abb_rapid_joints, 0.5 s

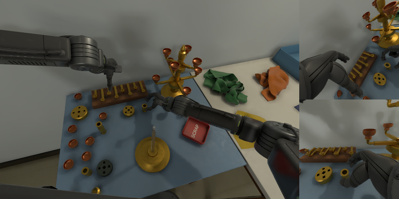R joints 51 29 -84 92 28 -26 92, 521 53 61, -8 70 -71, 99 12 0, 44, tips 13 11 105, 20 68 105, 5 67 105, -8 34 55, -18 33 50. L joints 118 51 -124 124 59 -61 82, 502 180 243, 0 0 -100, -100 0 0, 81, tips 13 11 103, 20 -89 104, 5 -90 105, -8 -33 56, -18 -33 50. Torso joints 766. Base. Head 5 53. Camera 128 7 627, 60 5 -80, 9 -100 0
T_ROB_R: MoveAbsJ [51.5,29.1,-83.7,91.6,27.8,-26.3,92.4], vmax, fine, tool0;
T_ROB_R: g_MoveTo 43.9;
T_ROB_R: Set_thumb [12.8,11.1,104.6];
T_ROB_R: Set_index [19.8,67.8,105.3];
T_ROB_R: Set_middle [5.2,67.4,105.4];
T_ROB_R: Set_ring [-8.4,33.6,55.1];
T_ROB_R: Set_little [-17.5,32.6,49.8];
T_ROB_L: MoveAbsJ [117.8,51.3,-123.5,124.0,59.3,-61.2,82.5], vmax, fine, tool0;
T_ROB_L: g_MoveTo 80.6;
T_ROB_L: Set_thumb [12.7,10.6,103.2];
T_ROB_L: Set_index [19.9,-88.9,104.3];
T_ROB_L: Set_middle [5.3,-89.5,105.2];
T_ROB_L: Set_ring [-8.5,-33.4,55.7];
T_ROB_L: Set_little [-17.7,-33.2,50.2];
Set_torso [765.6];
Set_base [0.0,0.0,0.0];
Set_head [5.0,52.9];

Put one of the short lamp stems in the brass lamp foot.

T_ROB_R: MoveAbsJ [50.3,27.9,-83.5,89.4,27.4,-25.2,92.5], vmax, fine, tool0;
T_ROB_R: g_MoveTo 44.0;
T_ROB_R: Set_index [19.8,68.1,105.3];
T_ROB_R: Set_middle [5.2,67.2,105.4];
T_ROB_R: Set_ring [-8.5,34.3,55.1];
T_ROB_R: Set_little [-18.1,32.6,50.3];
T_ROB_L: MoveAbsJ [117.9,51.3,-123.4,124.1,59.4,-61.3,82.5], vmax, fine, tool0;
T_ROB_L: Set_thumb [12.6,10.3,103.3];
T_ROB_L: Set_index [19.9,-89.0,104.3];
T_ROB_L: Set_middle [4.8,-89.6,105.2];
T_ROB_L: Set_ring [-8.6,-33.8,55.6];
T_ROB_L: Set_little [-17.8,-33.0,50.6];
Set_base [-0.1,0.0,0.0];
Set_head [4.9,52.9];
